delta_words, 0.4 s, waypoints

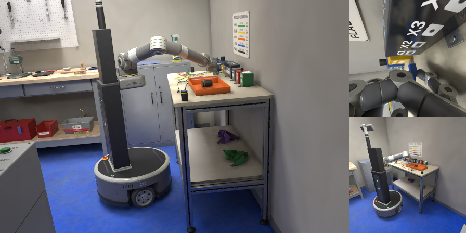R 316 354 2323, 49 35 80, -18 94 -30, 7, tips 0 -1 165, 30 -52 60, 0 29 181, -30 -53 59. Base. Camera 1274, -2 30 95, 100 8 0

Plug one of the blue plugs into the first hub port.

R right 6 down 2 tipaway 0 close 7t500509494i500501498m500479494r500501498 B500500500
